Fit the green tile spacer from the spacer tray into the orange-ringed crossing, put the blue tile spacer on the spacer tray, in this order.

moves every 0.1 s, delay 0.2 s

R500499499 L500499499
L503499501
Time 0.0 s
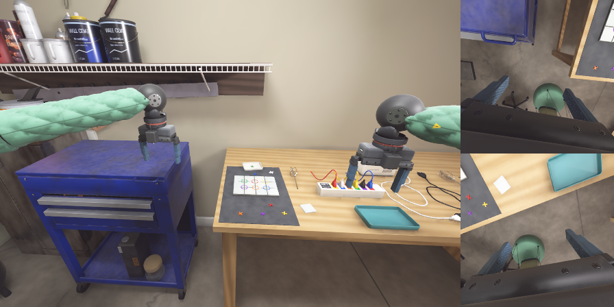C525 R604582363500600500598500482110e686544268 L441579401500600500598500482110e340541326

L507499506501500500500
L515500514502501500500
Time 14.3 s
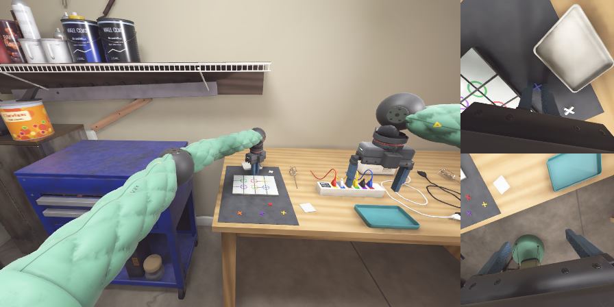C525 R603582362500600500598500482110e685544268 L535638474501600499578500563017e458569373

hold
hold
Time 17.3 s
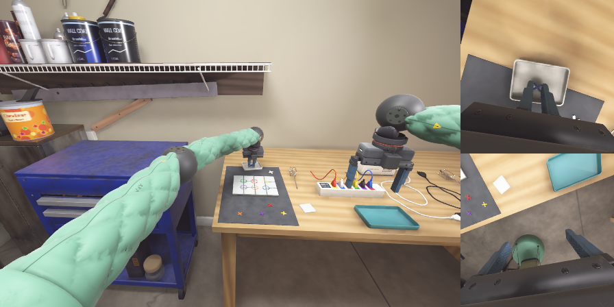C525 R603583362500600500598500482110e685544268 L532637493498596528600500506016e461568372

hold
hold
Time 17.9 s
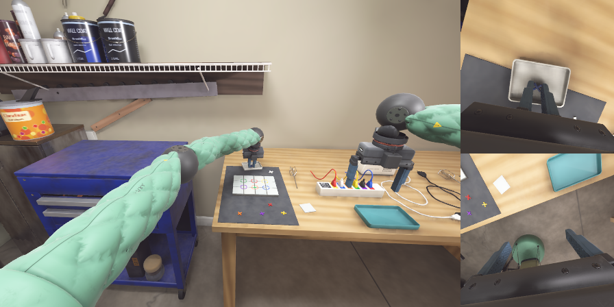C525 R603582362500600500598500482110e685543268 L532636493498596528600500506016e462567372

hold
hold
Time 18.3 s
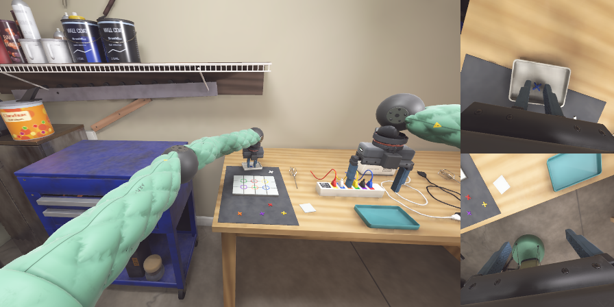C525 R603582362500600500598500482110e685543268 L532636493498596528600500506028e462567372

L498493497
L499487497
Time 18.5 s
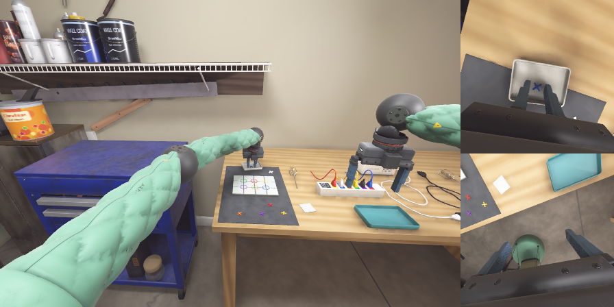C525 R603582362500600500598500482110e685543268 L532636493498596528600500506028e461567372

L499480495
L499472492500500500510
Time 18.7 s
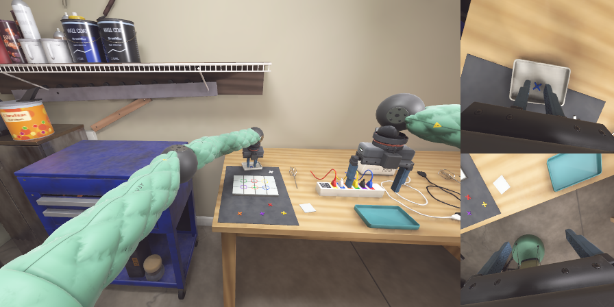C525 R603582362500600500598500482110e685543268 L532635493498596528600500506028e461566373

L499466489
L500463488500500500532
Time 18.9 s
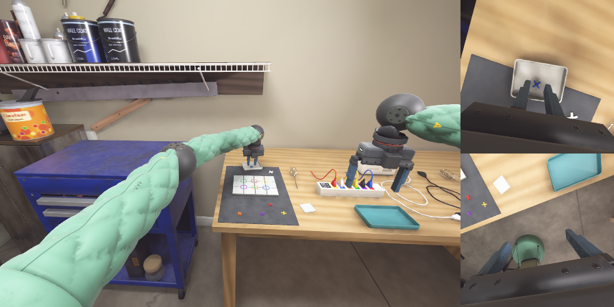C525 R603582362500600500598500482110e685543268 L532630492498596528600500506028e458563373

L499466488e503488499
L499473489e504490498
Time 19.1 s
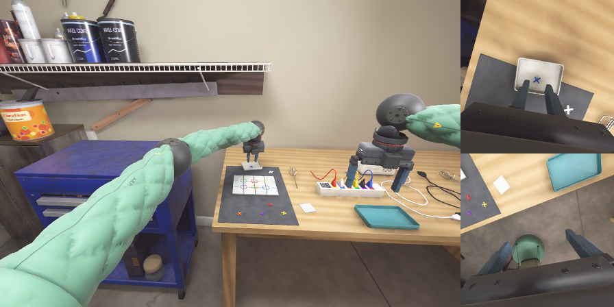C525 R603582362500600500598500482110e685543268 L533622490498596528600500506048e454559373

L499481492
L499489496
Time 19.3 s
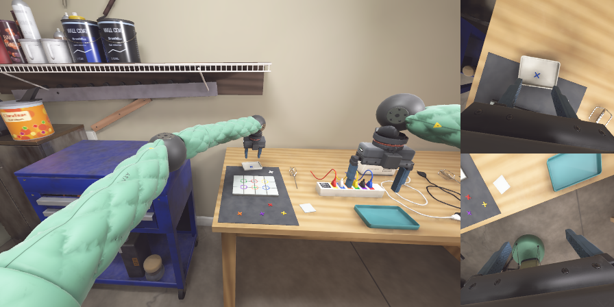C525 R603582362500600500598500482110e685544268 L533618488498596528600500506060e452557374

hold
hold
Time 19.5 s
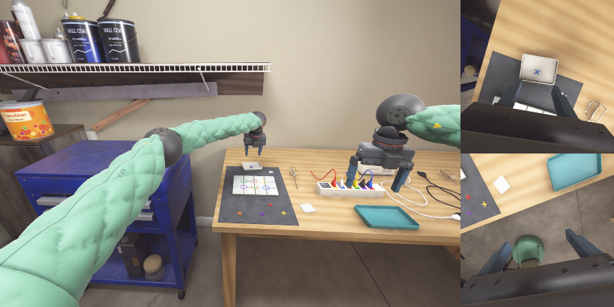C525 R603582363500600500598500482110e685543268 L533613486498596528600500506060e451553374

L498499498
hold
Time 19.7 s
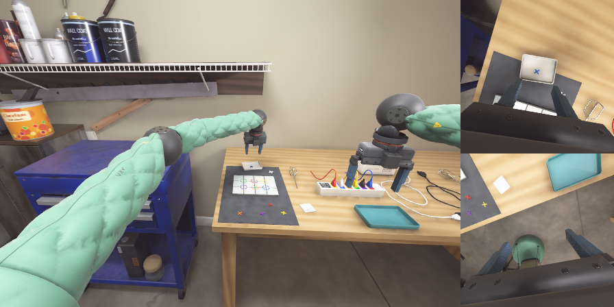C525 R603582362500600500598500482110e685543268 L533612486498596528600500506060e451553374

hold
hold
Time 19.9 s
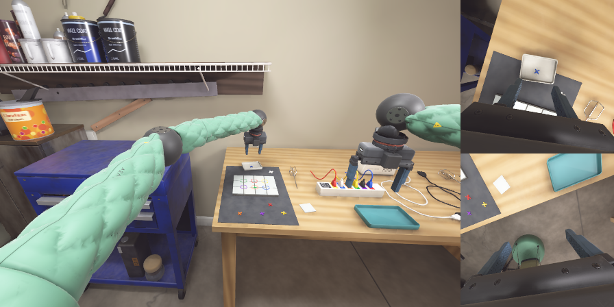C525 R603582362500600500598500482110e685543268 L533612486498596528600500506060e450553374

hold
hold
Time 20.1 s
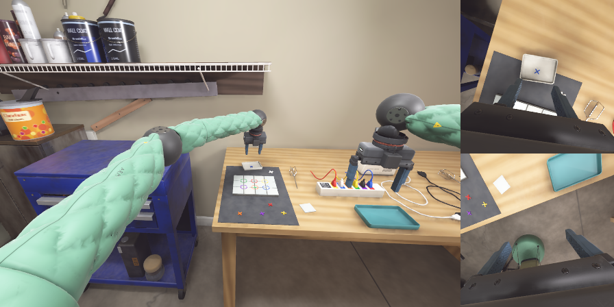C525 R603582362500600500598500482110e685543268 L533612486498596528600500506060e450553374

hold
hold
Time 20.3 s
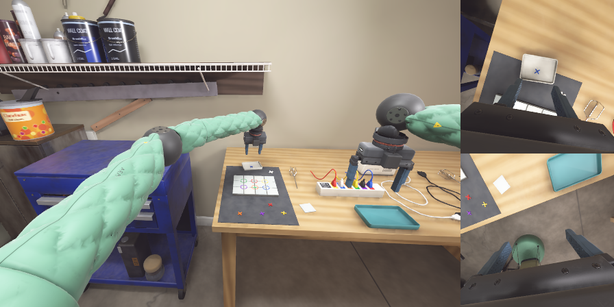C525 R603582362500600500598500482110e685543268 L533612486498596528600500506060e451553374

hold
hold
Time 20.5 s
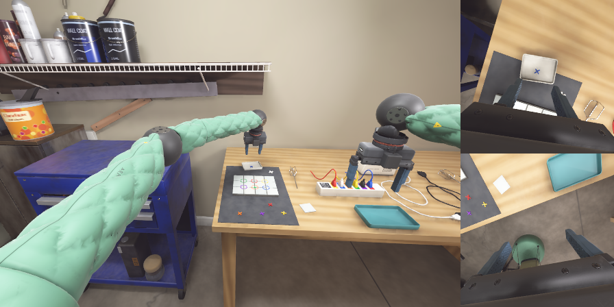C525 R603582362500600500598500482110e685543268 L533612486498596528600500506060e450553374

hold
hold
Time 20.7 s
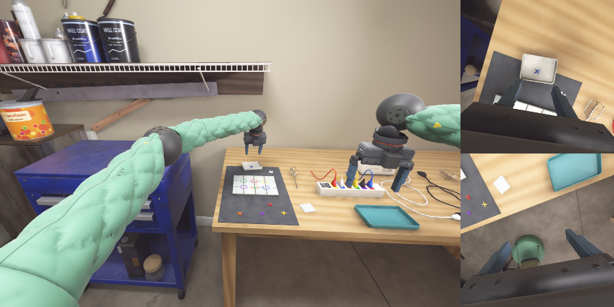C525 R603582362500600500598500482110e685543268 L533612486498596528600500506060e450553374

done
